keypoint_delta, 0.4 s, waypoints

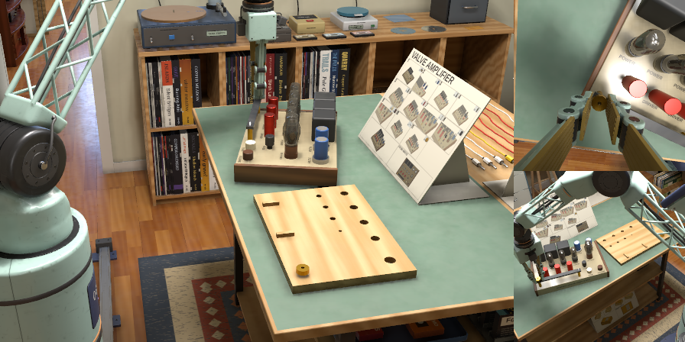R 2 681 1896, 0 100 0, 23 0 -97, 25. Camera 809, 0 45 89, 100 0 0

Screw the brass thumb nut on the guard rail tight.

R501500501518500474481500525
